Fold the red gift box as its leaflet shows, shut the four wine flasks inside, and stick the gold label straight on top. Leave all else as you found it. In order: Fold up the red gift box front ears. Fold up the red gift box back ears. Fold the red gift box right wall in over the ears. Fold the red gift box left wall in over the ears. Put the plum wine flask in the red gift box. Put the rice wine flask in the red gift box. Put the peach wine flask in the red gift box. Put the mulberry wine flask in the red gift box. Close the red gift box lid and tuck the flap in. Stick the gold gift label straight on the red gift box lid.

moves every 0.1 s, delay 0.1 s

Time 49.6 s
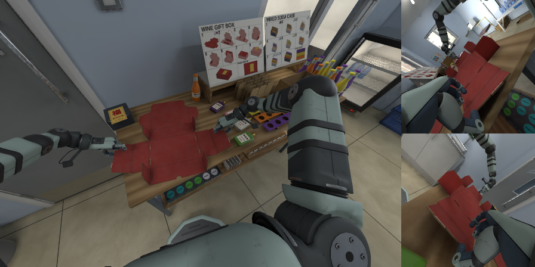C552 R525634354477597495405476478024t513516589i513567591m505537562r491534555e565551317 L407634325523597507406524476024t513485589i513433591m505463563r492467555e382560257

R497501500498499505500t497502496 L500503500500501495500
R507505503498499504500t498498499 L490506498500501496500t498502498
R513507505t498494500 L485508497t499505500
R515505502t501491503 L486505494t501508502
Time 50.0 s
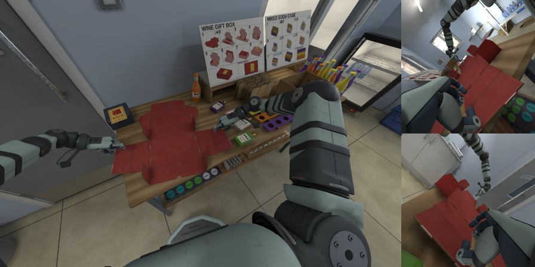C552 R526634353471595493407470478018t511522586i513567591m505537562r491534555e570554315 L406634324529595507407530477019t511480587i513433591m505463563r492467555e382562254

R510502499500500501500t502491504 L492502493501500499500t502508503
Rt502492503 Lt502507502
L499500499t501504501
R500500499
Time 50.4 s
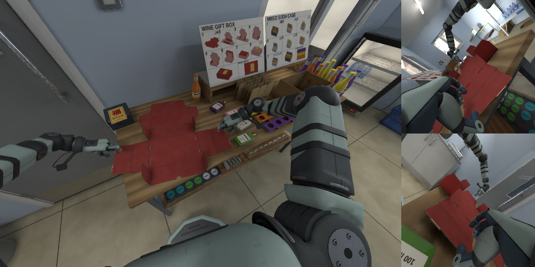C552 R530635354470595493408469478027t513512590i513567591m505537562r491534555e573557316 L403635323530595508408531478027t513488590i513433591m505463563r492467555e381564254

R500501499 L500501499
R500508497 L499508498
R499516496 L499516498500501500500
R497518496500501501500 L501518499500501499500
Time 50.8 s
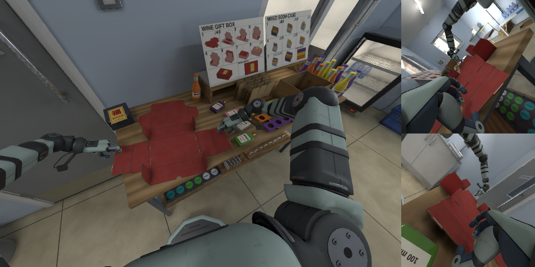C552 R529637353470595493407469478029t513511590i513567591m505537562r491534555e573558316 L402638323530595508408531478028t513488590i513433591m505463563r492467555e381565254

R494515497 L505515501
R489509496501500498500 L510508502500500503500
R487503495502500493500 L514503502499500507500
R489501495503500489500 L512500502497500512500
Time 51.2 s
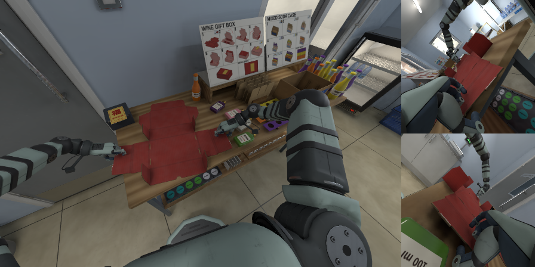C552 R526643352472596493407471478029t513511590i513567591m505537562r491534555e570561317 L405643324528596507407529478028t513489590i513433591m505463563r492467555e382568256

R493500496504500485500 L508500501496499515500e510479510
R496497498504500483500e468470496 L505496501496499517500e513476509
R497494498505500481500e465470493 L504494499496500519500e515473511
R498493498505500480500 L504492499495500520500
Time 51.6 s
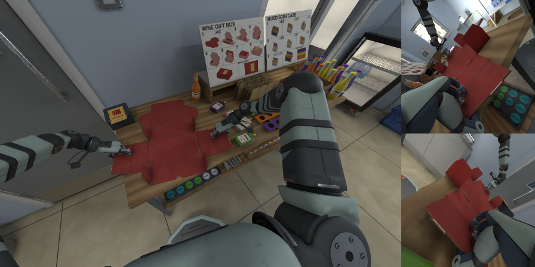C552 R524643352493600498403493477029t513511590i513567591m505537562r491534555e558549317 L407643324507600502403507477028t513489590i513433591m505463563r492467555e386559259

R499493498505500480500 L506493500495500520500
R499493499505500481500 L507493501495500520500
R499494499505500480500 L508494501495500520500
R499495498505500480500 L509494501495500520500
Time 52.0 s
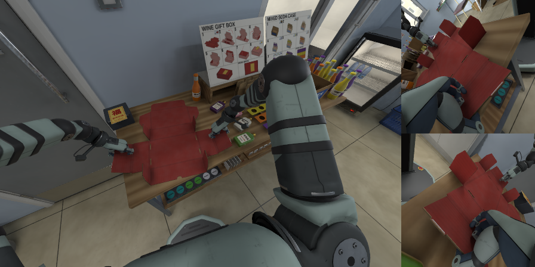C552 R524640352522597505405522477029t513511591i513567591m505537562r491534555e542538312 L408640324478597495405477478028t513489590i513433591m505463563r492467555e395547265

R499495498505500480500 L510494501495500519500
R498495498505500480500i500501501 L510495501495500520500
R497496498505500480500 L509496501495500520500
R496497498505500481500t501501500e467502485 L509496501496500520500i500499501
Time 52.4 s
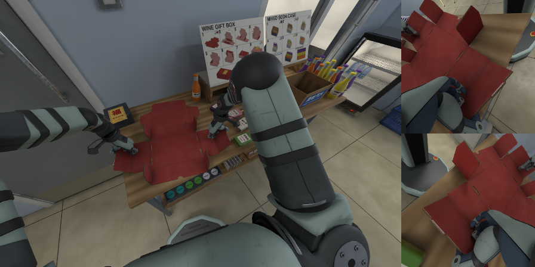C552 R525638352546588511414547480029t513511591i513567591m505537562r491534555e524535305 L410638325455589489414454480028t513489590i513433591m505463563r492467555e408539272

R494495497504500483500e478500487 L510495502496500517500
R486488495501500496500e500492493 L517489503499500504500
R478483493498500510500e519486499 L524483504502500490500
R475482493496500518500e528486505 L526481505505500482500
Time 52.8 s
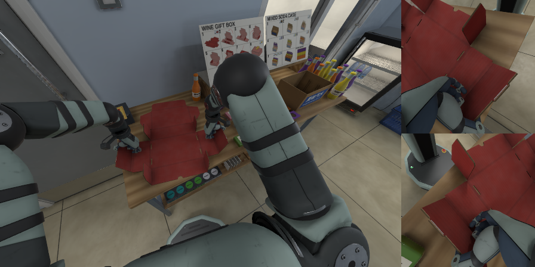C552 R521634351560579514423562482029t514511591i513568592m505537562r491534555e516533299 L415634326440579486423438482029t513489591i513432592m505463563r492467555e420536277

R474485492495500520500t499501499e529492508 L526485505505500480500
R476491493495500520500 L523492505505500480500
R478495494495500520500 L522496505505500480500
R480500495495500520500 L521500504505500480500
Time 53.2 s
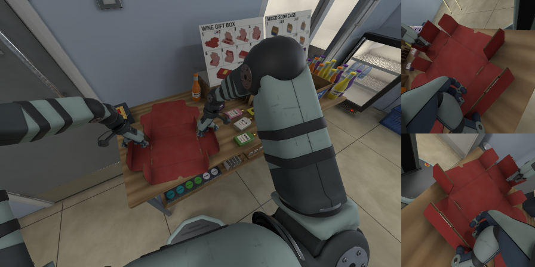C552 R509629348536593509409537479029t513511591i513568592m505537562r491534555e527528301 L426629329464593492409464478029t513489591i513432592m505463563r492467555e411536272

R482504495495500520500 L519504504505501480500
R485508496495500520500 L515509503505501481500t500499500
R488511496495500520500t499501499 L512511502505500481500
R493512497495500520500 L508512501505500480500
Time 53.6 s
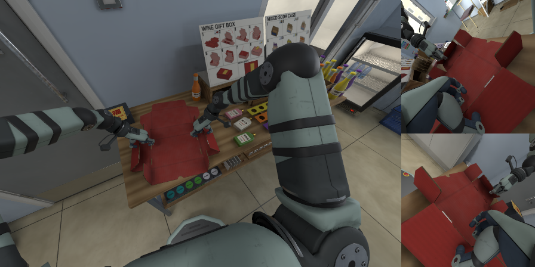C552 R501632346508600502403508477029t513511590i513568592m505537562r491534555e539532308 L434632331492600499403492477029t513489591i513432592m505463563r492467555e401543269

R496511498496500519500 L505511500504500481500
R498508499497500515500 L502509500504500484500
R499504499497499511500 L501504499503500488500
R501494499498499508500 L500494499502500492500
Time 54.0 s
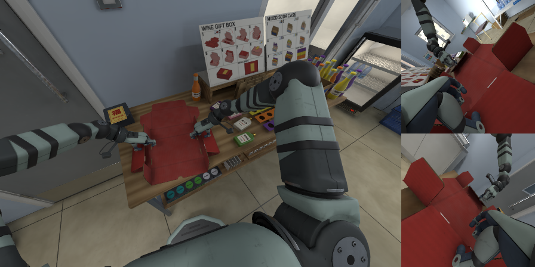C552 R499636346483599496404483478028t513512590i513568592m505537562r491534555e550542314 L437636331517598504404518477029t513489591i513432592m505463563r492467555e392555266

R502484499499500506500t500499500 L500484498501500495500t499500500
R503469499499500507500t500499500 L499469498502500494500e492498489
R503460498498500509500 L498460497502500492500
R503465498498500508500t500499500 L497464498502500492500
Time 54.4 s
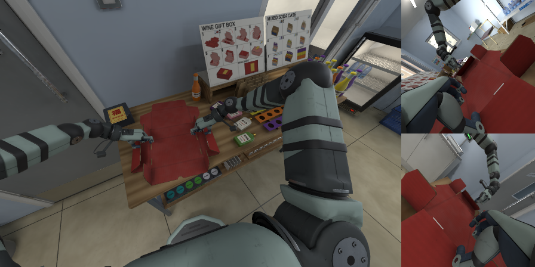C552 R499627346473596494407472478029t513512590i513568592m505537562r491534555e556542314 L437627331527596507406527478029t512489591i513432592m505463563r492467555e388556262

R502475499498500505500 L499475499501500494500
R501488500 L500488500501500497500t501500500
L500496500
hold
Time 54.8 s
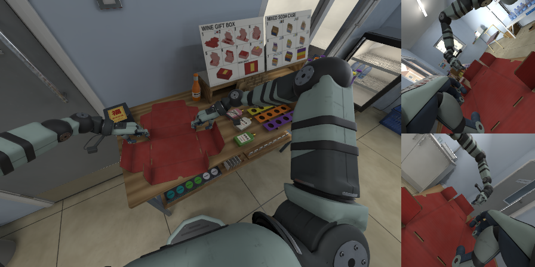C552 R499618346467594492408466478029t512511590i513568592m505537562r491534555e561539312 L437618331533594509409534478029t513489591i513432592m505463563r492467555e386555258

R501499499
hold
hold
L501499498
hold
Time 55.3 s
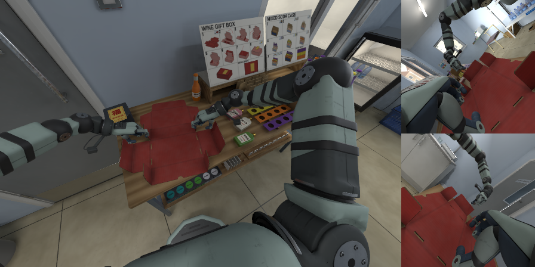C552 R499618346467594492408466478029t512511590i513568592m505537562r491534555e561539312 L437618331533594509409534478029t513489591i513432592m505463563r492467555e386555258

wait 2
Lt500501501i500500501
Lt501504506i500495507m500499509r500501505
Lt501511512i502487512m499489528r499498522
Lt500517512i503483511m498463540r498476543
Lt499516506i504488505m499452532r497452542
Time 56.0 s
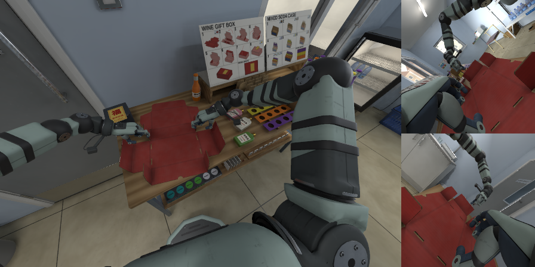C552 R499618346467594492408466478029t512511590i513568592m505537562r491534555e561539311 L437618331533594509409534478037t514493597i513425599m505463574r492468562e386555258

Lt499510501i503495501m500463515r499451525
Lt499505499i502498499m500480501r500464505
Lm500490500r500482498
Lr500492498
